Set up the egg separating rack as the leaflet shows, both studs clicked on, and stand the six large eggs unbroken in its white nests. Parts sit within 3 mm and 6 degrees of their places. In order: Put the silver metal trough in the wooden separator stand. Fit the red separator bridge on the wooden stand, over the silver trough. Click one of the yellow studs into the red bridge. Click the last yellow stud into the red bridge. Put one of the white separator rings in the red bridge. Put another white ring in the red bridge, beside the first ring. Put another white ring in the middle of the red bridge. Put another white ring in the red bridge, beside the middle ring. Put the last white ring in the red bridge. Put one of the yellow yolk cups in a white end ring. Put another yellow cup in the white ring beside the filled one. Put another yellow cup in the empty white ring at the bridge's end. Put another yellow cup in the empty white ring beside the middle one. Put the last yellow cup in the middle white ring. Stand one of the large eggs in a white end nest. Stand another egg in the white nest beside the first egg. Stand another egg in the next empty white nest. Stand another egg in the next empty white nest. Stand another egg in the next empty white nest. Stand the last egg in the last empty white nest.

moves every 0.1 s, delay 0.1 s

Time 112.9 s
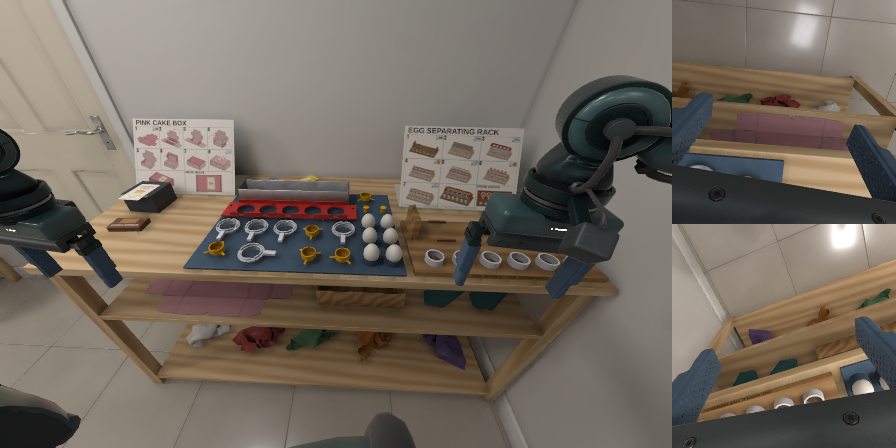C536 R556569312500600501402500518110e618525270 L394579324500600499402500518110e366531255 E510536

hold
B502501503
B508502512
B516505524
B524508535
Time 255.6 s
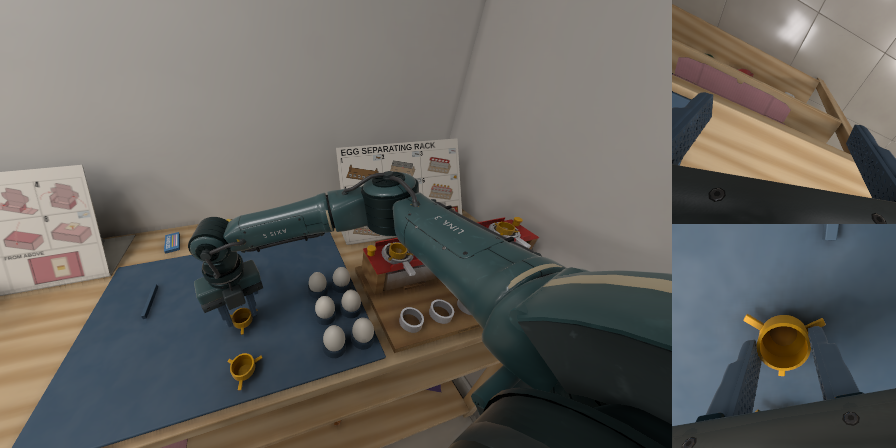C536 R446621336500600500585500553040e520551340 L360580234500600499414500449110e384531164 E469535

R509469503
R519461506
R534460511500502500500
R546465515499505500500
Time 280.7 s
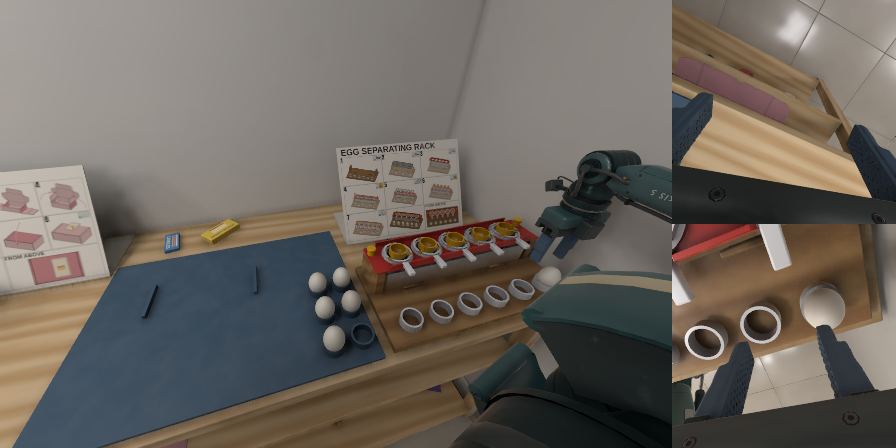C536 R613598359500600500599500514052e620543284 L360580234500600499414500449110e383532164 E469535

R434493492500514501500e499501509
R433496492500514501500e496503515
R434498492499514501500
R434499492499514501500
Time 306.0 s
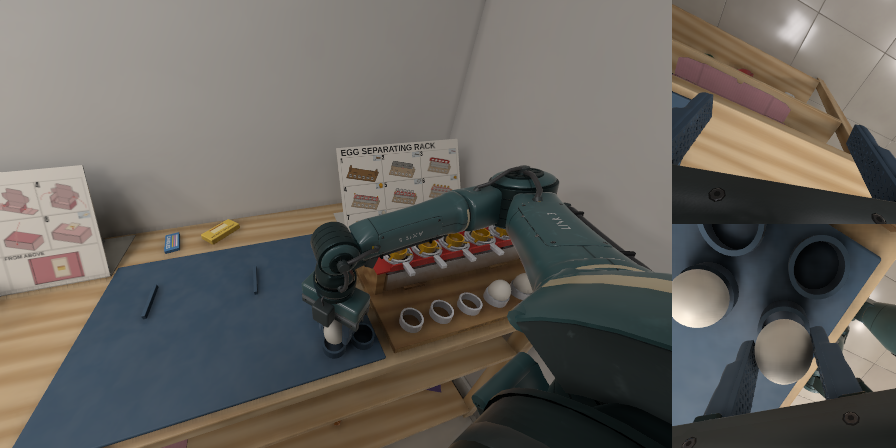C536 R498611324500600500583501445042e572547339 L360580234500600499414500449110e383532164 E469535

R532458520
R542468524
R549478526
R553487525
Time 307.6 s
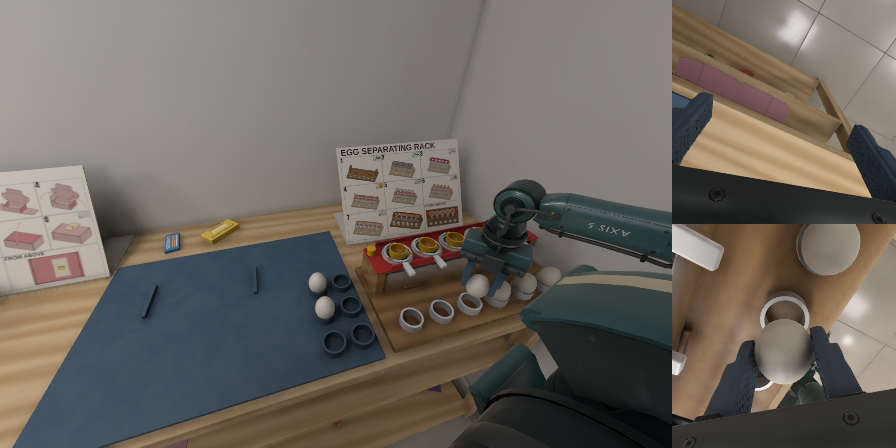C536 R576611345500600500583500445042e620544285 L360580234500600499414500449110e383532163 E469535

R500503500
hold
hold
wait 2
R500501500e499504499
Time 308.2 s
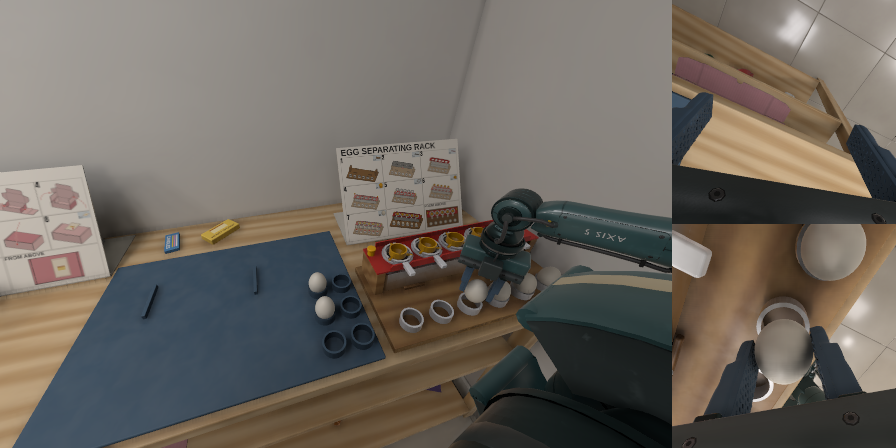C536 R576613345500600500583500445042e620544286 L360580234500600499414500449110e384532164 E469535

R500506501
R500510501
R500511501
R500509501
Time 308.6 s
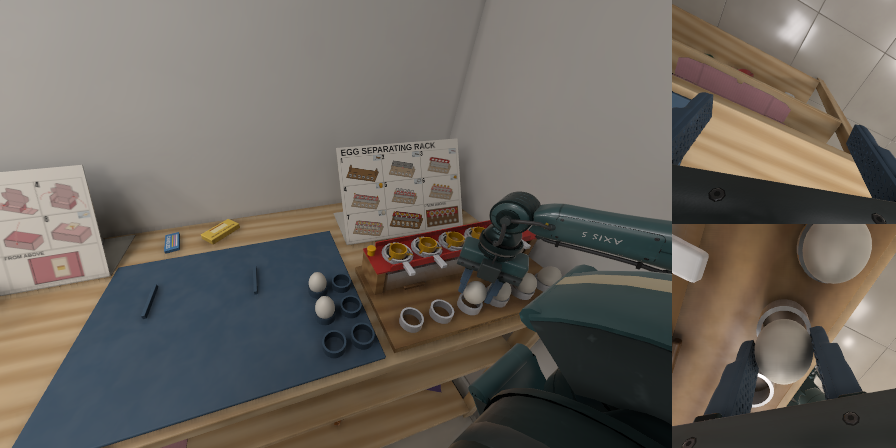C536 R576616345500600500583500445042e619545287 L360580234500600499414500449110e383532164 E469535

R500508500
R500507500
R500504500
hold
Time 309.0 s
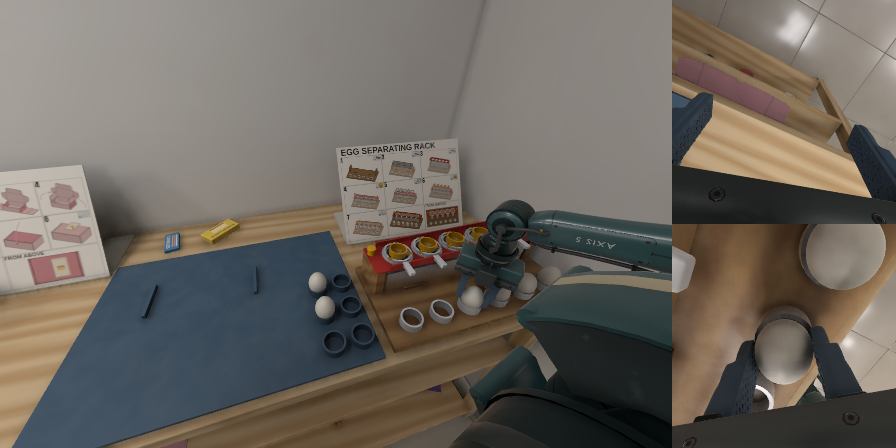C536 R576619345500600500583500445042e619544287 L360580234500600499414500449110e383532164 E469535

hold
R499500500500500500510
hold
hold
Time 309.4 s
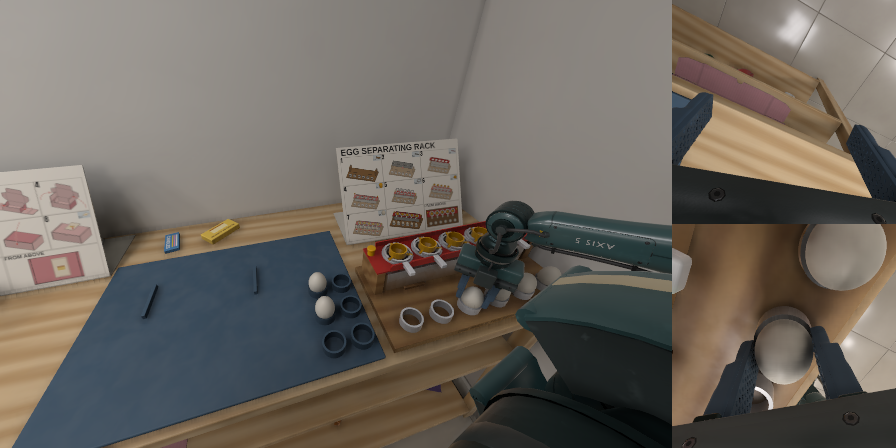C536 R576619345500600500583500445052e619544287 L360580234500600499414500449110e383532164 E469535

hold
R501497500
R501491500
R500483500
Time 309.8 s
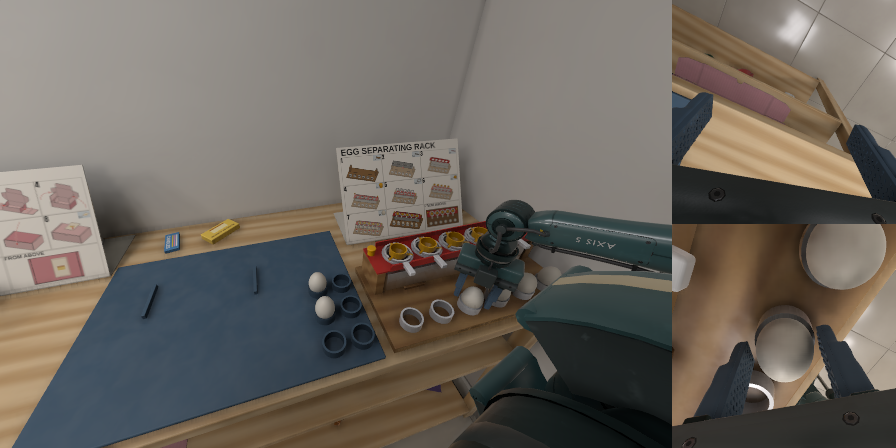C536 R576616345500600500583500445052e619544287 L360580234500600499414500449110e383532164 E469535

R500475500
R492469500
R477463499
R462467499
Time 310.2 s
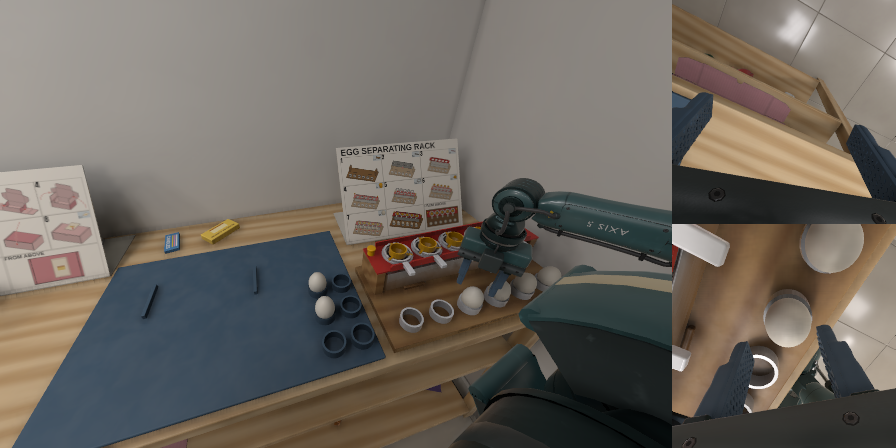C536 R571604345500600501583500445052e619544288 L360580234500600499414500449110e383532164 E469535

R451477498
R444487498
R443493497
R442496497
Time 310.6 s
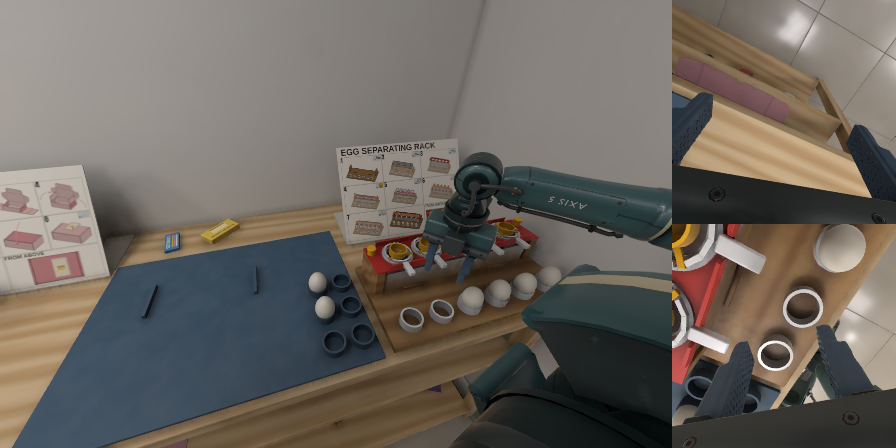C536 R544596344501600500583500445052e611544306 L360580234500600499414500449110e383532164 E469535

R442498497
R441500498e461495546 Le500500500
R441502498
R442503497
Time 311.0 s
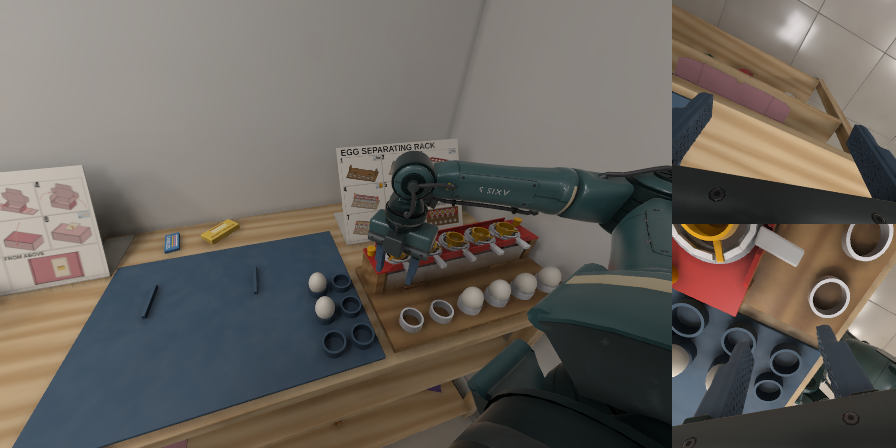C536 R521596343500600500583500445052e594542326 L360580234500600499414500449110e383532164 E469535

R443506497
R447509498
R453514498e454503521
R465516498e466504514
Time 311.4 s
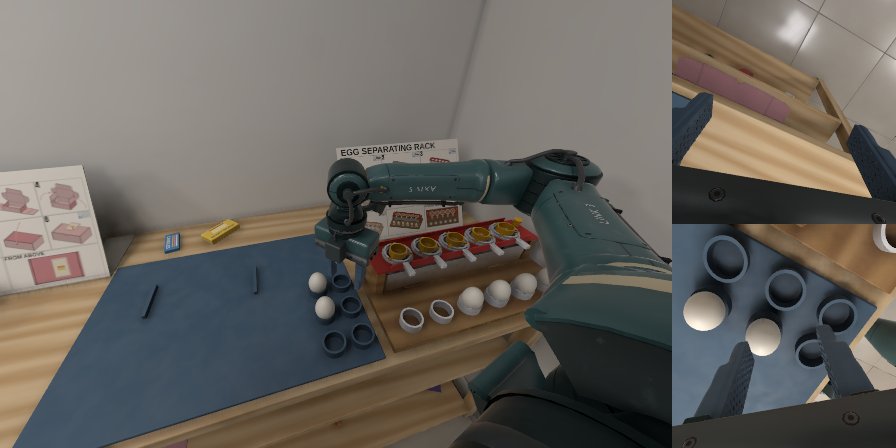C536 R498601342501600500583500445052e572543339 L360580234500600499414500449110e384532164 E469535

R481516499e482503507
R493513500e493504502
hold
R500501500
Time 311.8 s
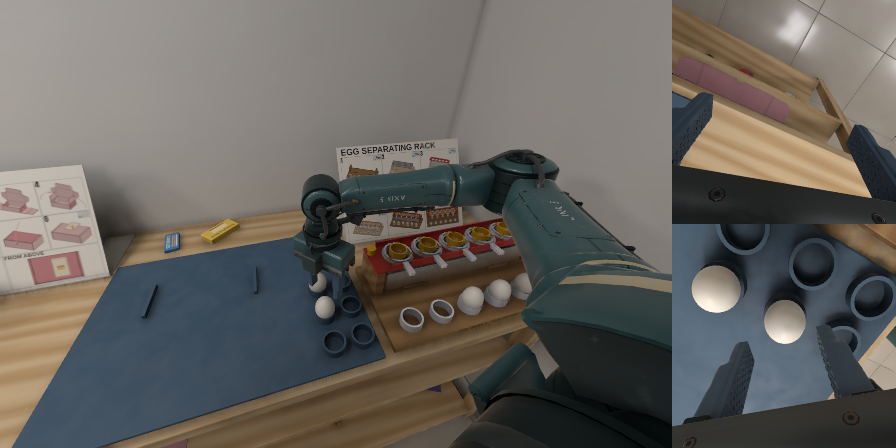C536 R492605342500600500583500445052e567544341 L360580234500600499414500449110e383532164 E469535

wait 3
R500501500
R499509498
R498518496
R498526497
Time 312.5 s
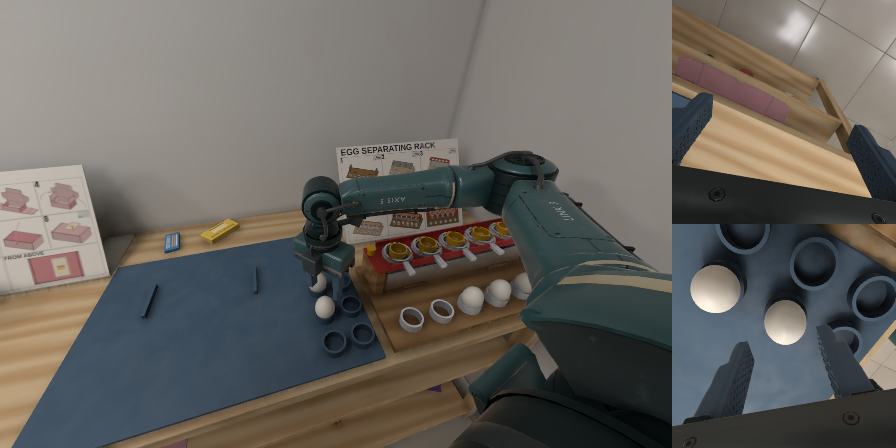C536 R492608341500600500583500445052e566546341 L360580234500600499414500449110e383532164 E469535

R499530499
R499525500
R500517500
R500510500
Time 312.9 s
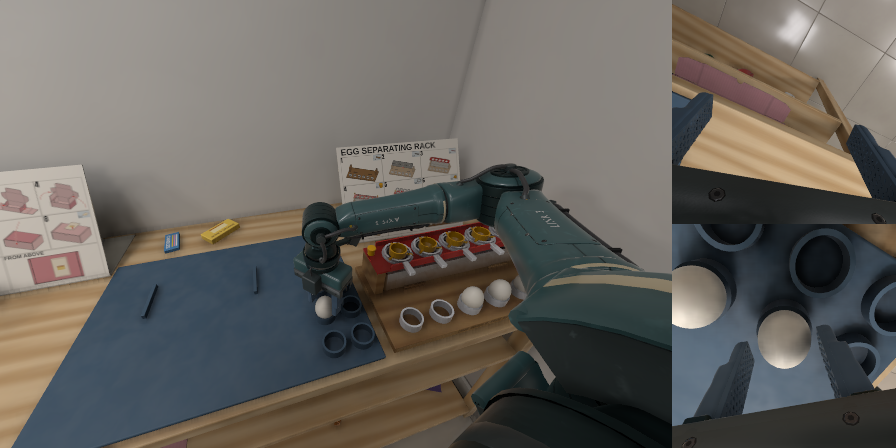C536 R491619341500600500583500445052e565551341 L360580234500600499414500449110e383532164 E469535

R500505500
hold
hold
R500500500500500500497
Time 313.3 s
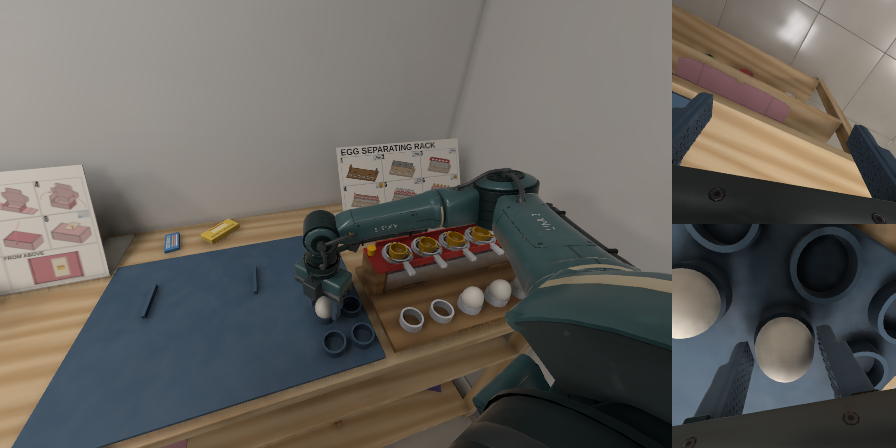C536 R491621341500600500583500445052e565551341 L360580234500600499414500449110e383532164 E469535

hold
R500500500500500500497
R500500500500500500497
R500500500500500500497
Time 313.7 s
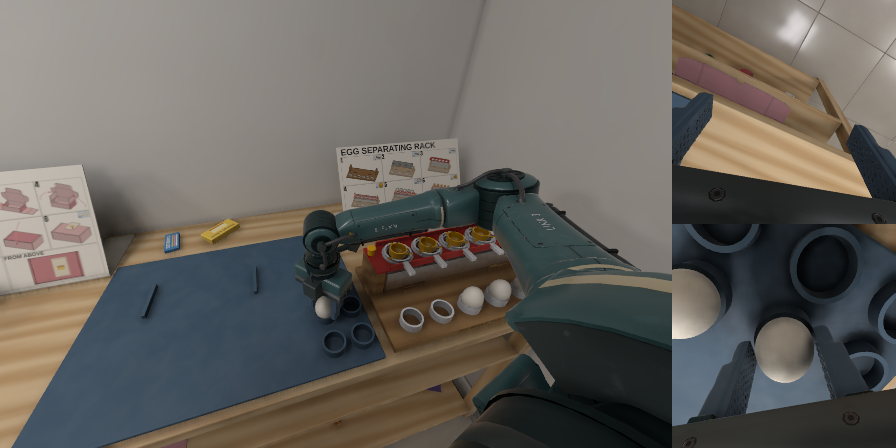C536 R491621341500600500583500445046e565552341 L360580234500600499414500449110e383532164 E469535

R500500500500500500497
R500500500500500500497
R500500500500500500497
hold
R500500500500499500497
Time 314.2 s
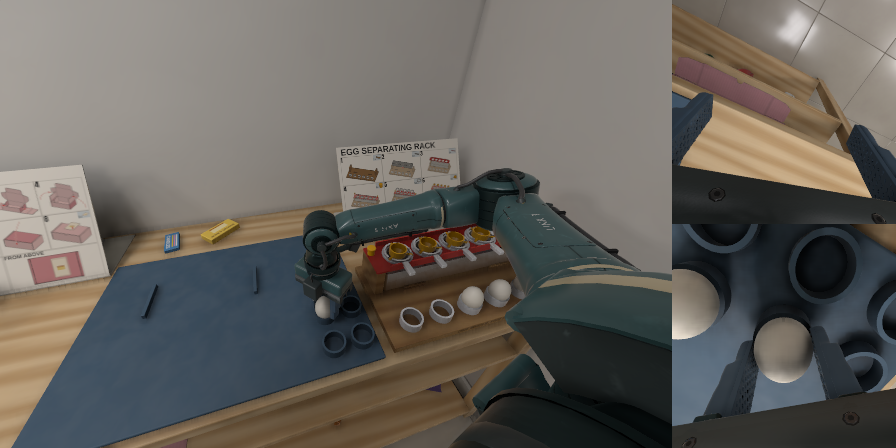C536 R492621341500600500583500445043e565552341 L360580234500600499414500449110e383532164 E469535

R499500500500499500497
R499500500500500500497
hold
R500500500500500500497
hold
R499498500
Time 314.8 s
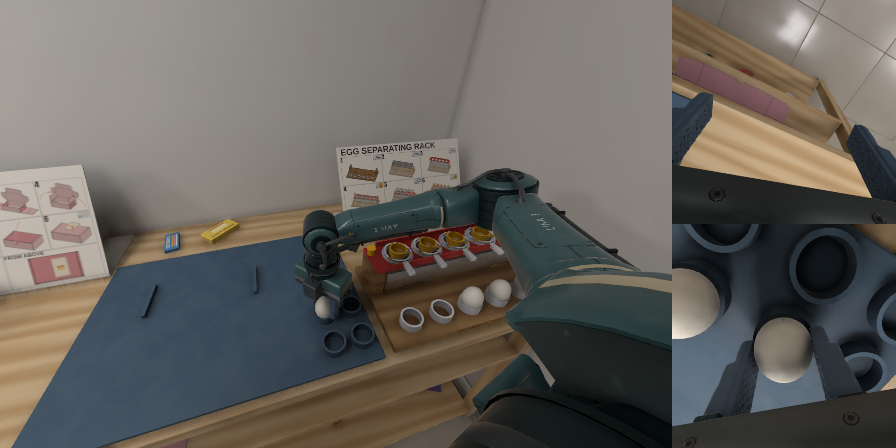C536 R492621341500600500584500445042e565552341 L360580234500600499414500449110e383532164 E469535

R499490500
R500480500
R504468500
R509457501
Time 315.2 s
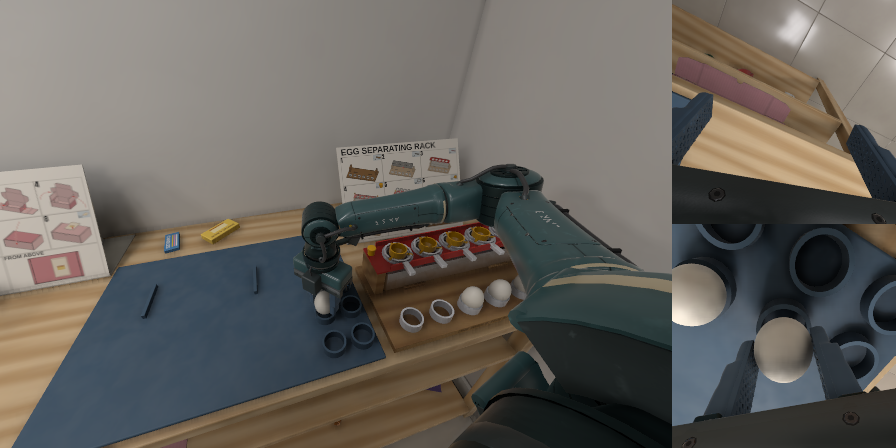C536 R492613341500600500584500445042e566548341 L360580234500600499414500449110e383532164 E469535

R521454500e523479493 Le500499500
R534456500e534481487
R546466500e546488479
R554478500
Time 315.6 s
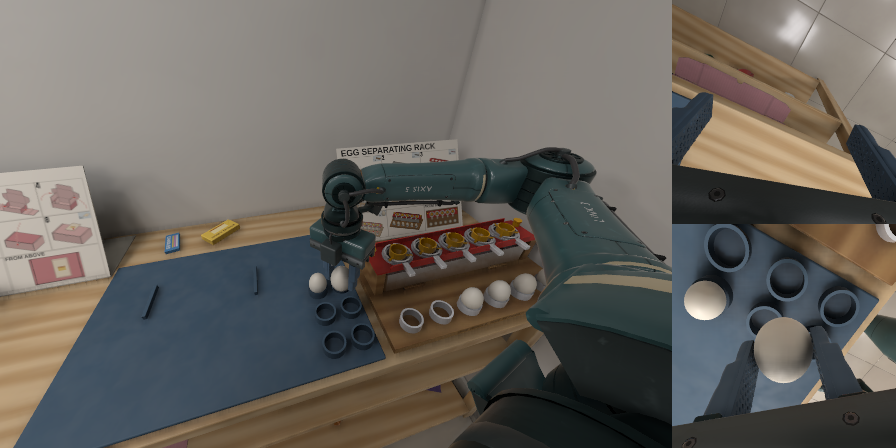C536 R506595341500600501584500445042e581541335 L360581234500600499414500449110e383532164 E469535

R558488499
R559495499
R560502499
R559508500500500500500
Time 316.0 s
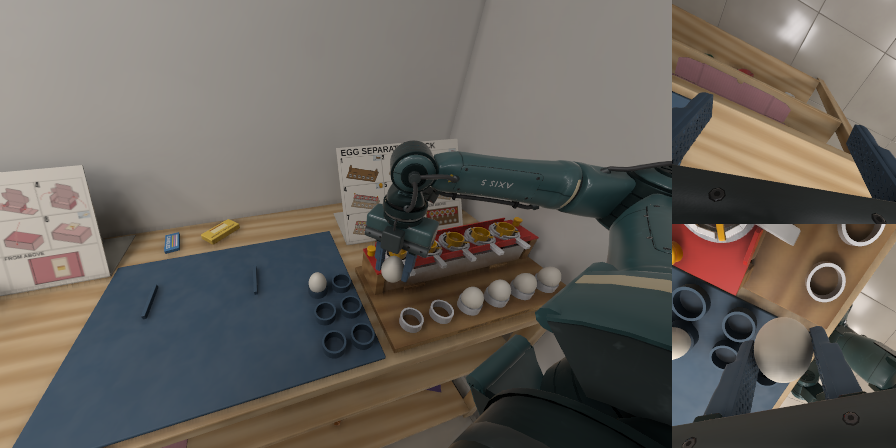C536 R532592340500600500584500445042e603543317 L360580234500600499414500449110e383532164 E469535

R557516500
R552525499
R539533500e517503466
R525537500e508503481 Le500499500
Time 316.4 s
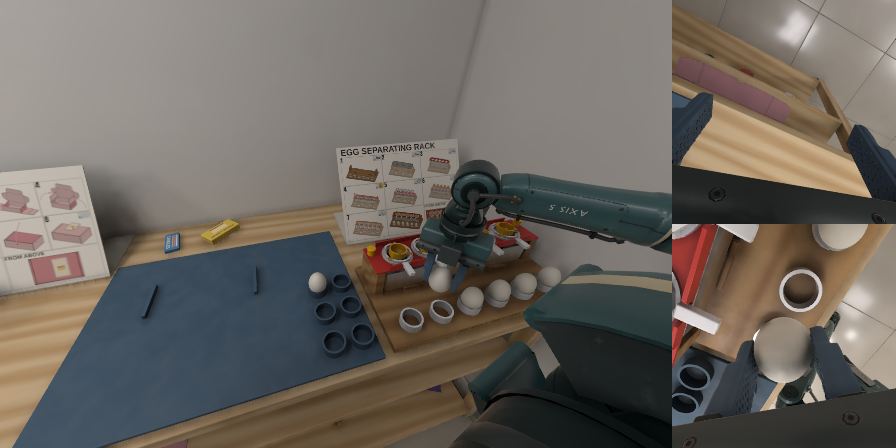C536 R555604340500600500584500445042e616544297 L360580234500600500414500449110e383532164 E469535

R512531500
R504522500
R501511499
hold
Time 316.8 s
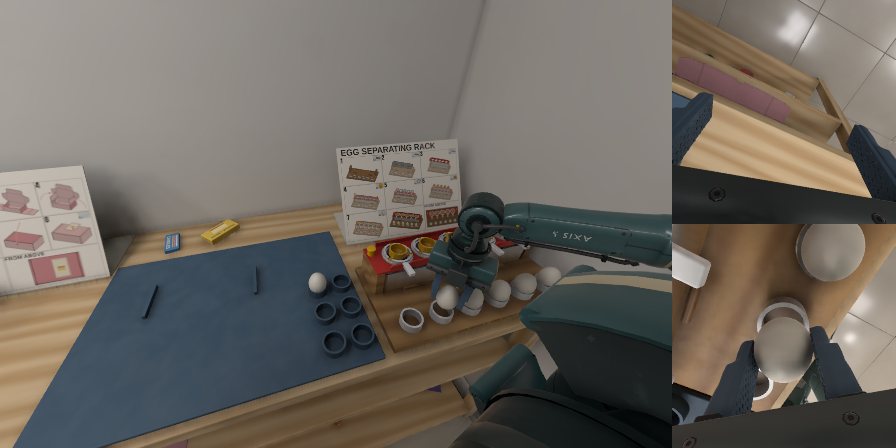C536 R558613340500600500584500445042e616545295 L360580234500600499414500449110e383532163 E469535

hold
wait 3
R500501500
R499506500
R499511500
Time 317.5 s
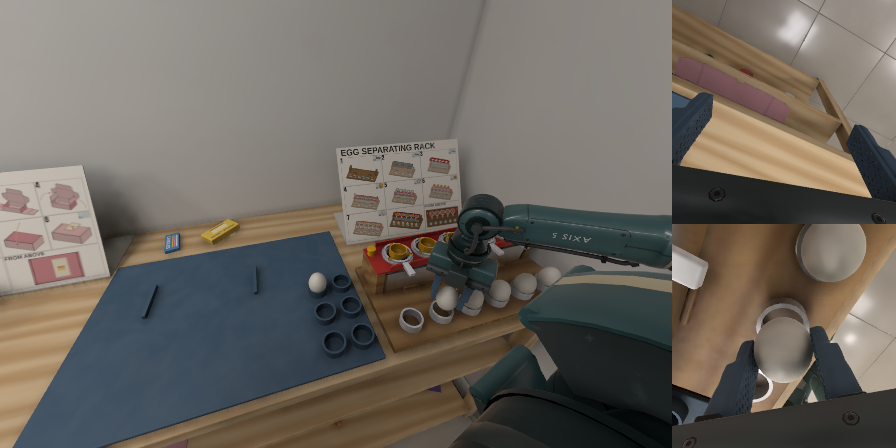C536 R557614340500600500584500445042e616545296 L360580234500600499414500449110e383532164 E469535

R499511500
R500509500
R500508500
R500507500
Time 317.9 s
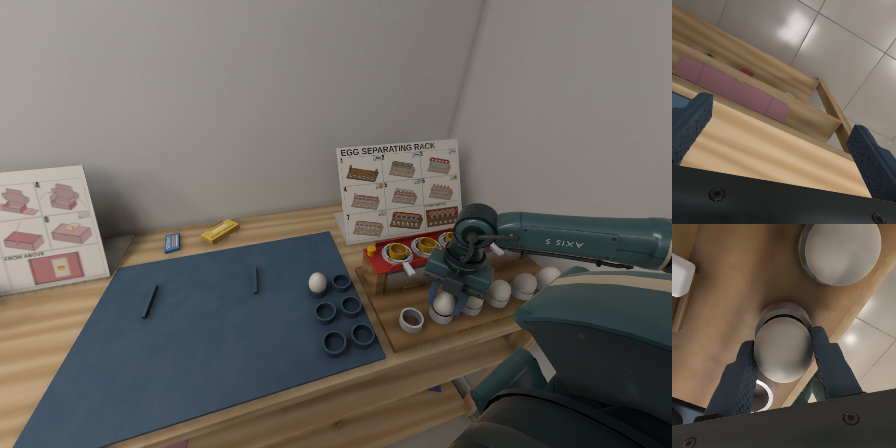C536 R557618340500600500584500445042e616544297 L360580234500600499414500449110e383532164 E469535

R500504501
hold
hold
R500500501500500500510
hold
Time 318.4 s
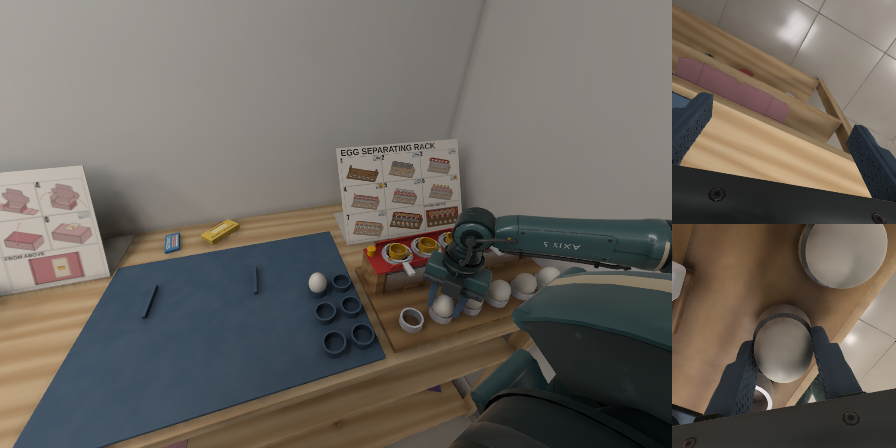C536 R557619340500600500584500445042e616544297 L360580234500600499414500449110e383532164 E469535

hold
hold
R500496499
R500490499
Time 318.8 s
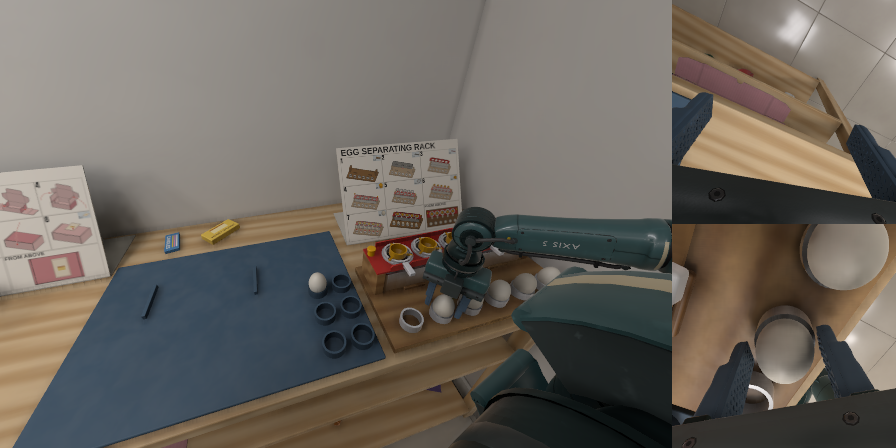C536 R557619340500600500584500445052e616544297 L360580234500600499414500449110e383532164 E469535

R500483500
R500476500
R492468502
R479460506
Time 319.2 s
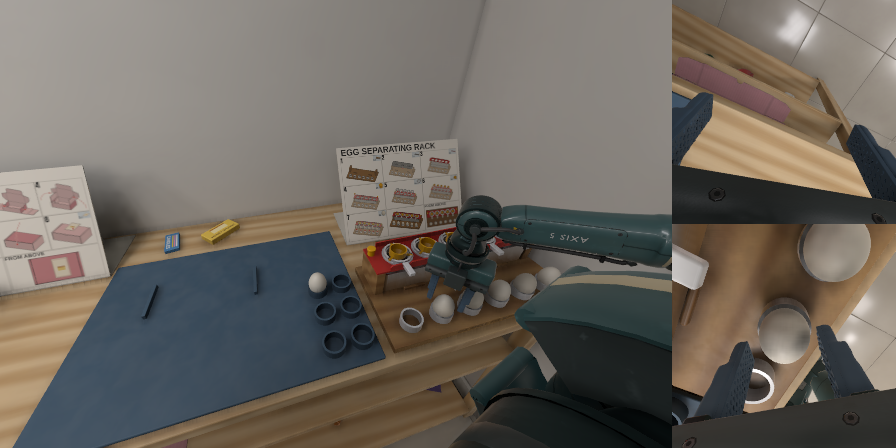C536 R556608340500600501584500445052e616544296 L360580234500600499414500449110e383532164 E469535

R464463510
R451474514
R444485516
R442492516
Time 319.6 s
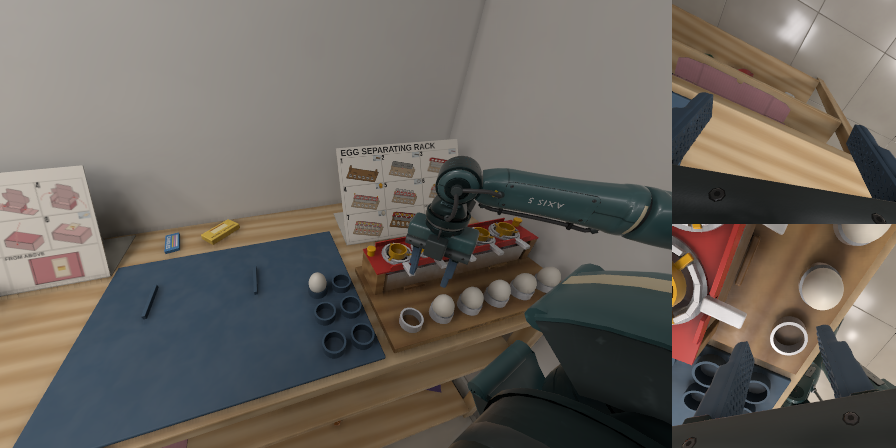C536 R539596345500600500584500445052e605543315 L360580234500600499414500449110e383532164 E469535

R440497516e451494547
R440500516e449493541
R441503516e447496535
R441506516e444500530
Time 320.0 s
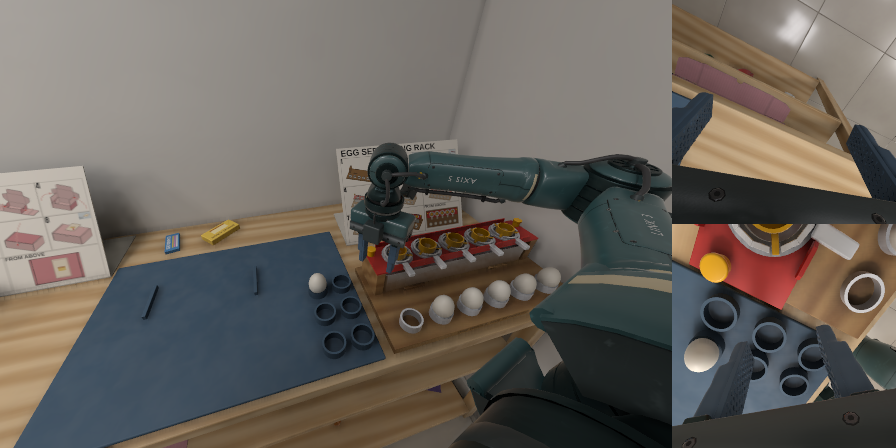C536 R513595352500600500584500445052e582541334 L360580234500600499414500449110e383532164 E469535

R444511516e448502523
R451517514e454503516
R465520510e466506510
R481519506
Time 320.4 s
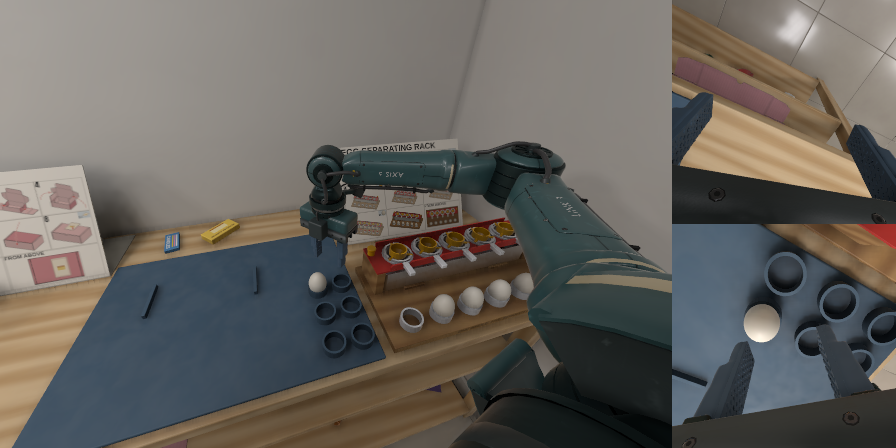C536 R490600358500600500584499445052e561542342 L360580234500600499414500449110e384532164 E469535

R493515503
hold
hold
hold
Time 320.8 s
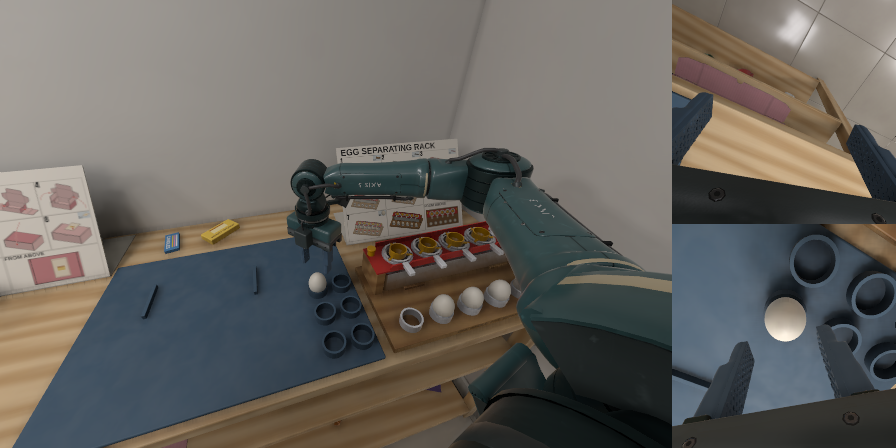C536 R487605359500600500584500445052e559544343 L360580234500600499414500449110e383532164 E469535

hold
R500502500
R500509499
R500518498
R500527498
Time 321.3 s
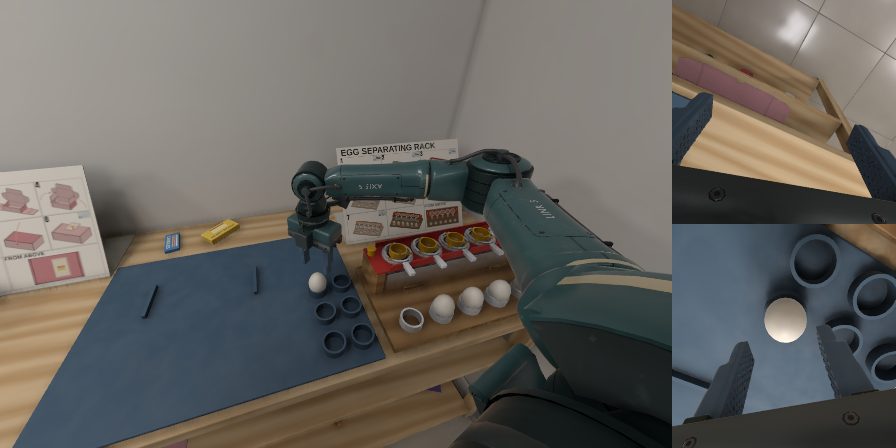C536 R487608359500600500584500445052e559546343 L360580234500600499414500449110e383532164 E469535

R500531499
R500525500
R500517500
R500510500
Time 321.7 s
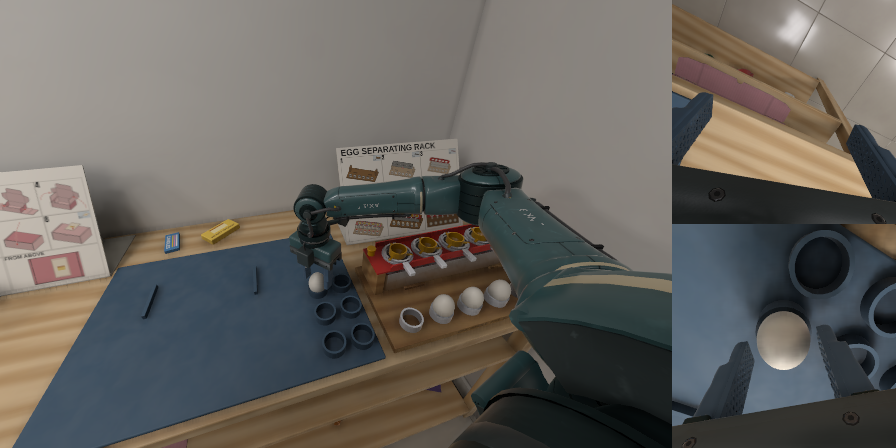C536 R486620359500600500584500445052e558551343 L360580234500600499414500449110e383532163 E469535

R500504500
R500502500
R500501500500500500497
hold
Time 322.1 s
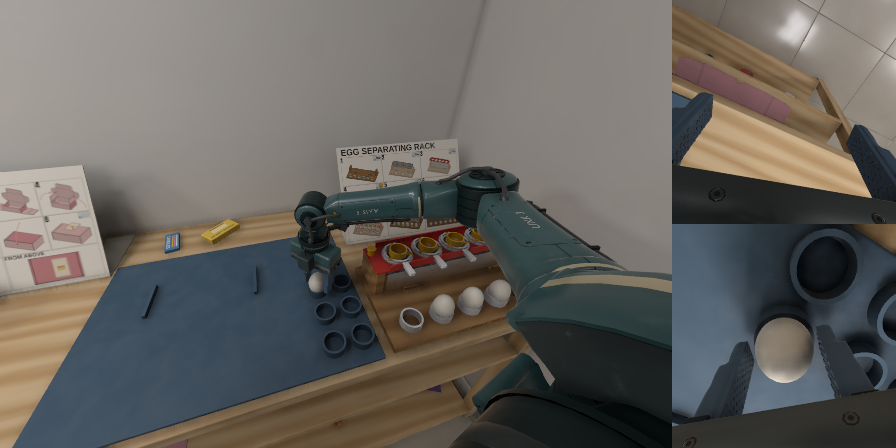C536 R486622359500600500584500445049e558552343 L360580234500600499414500449110e383532164 E469535

R500500500500500500497
hold
R500500500500500500497
hold
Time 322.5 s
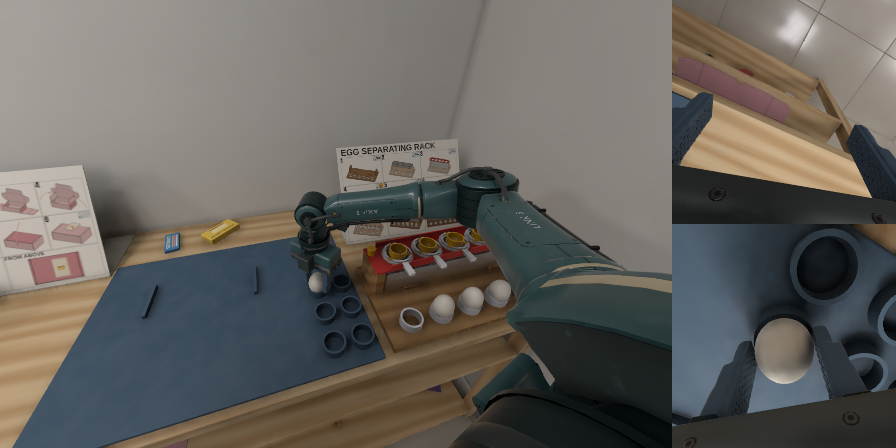C536 R486622359500600500584500445044e558552343 L360580234500600499414500449110e383532164 E469535

R500500500500500500497
hold
R500500500500500500497
R500500500500500500497
R500500500500500500497
hold
R500500500500500500497
R500498500
R500490500
R500479500
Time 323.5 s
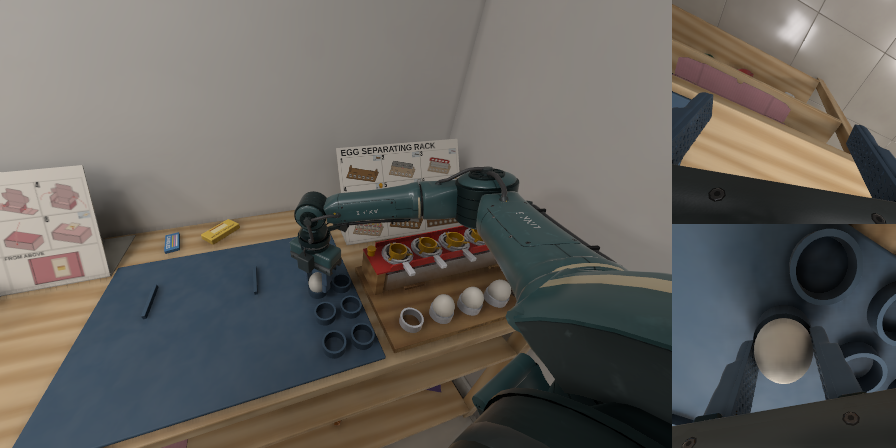C536 R487621359500600500584500445042e558551343 L360580234500600499414500449110e383532164 E469535

R503466499
R509457496
R522455490
R535458484
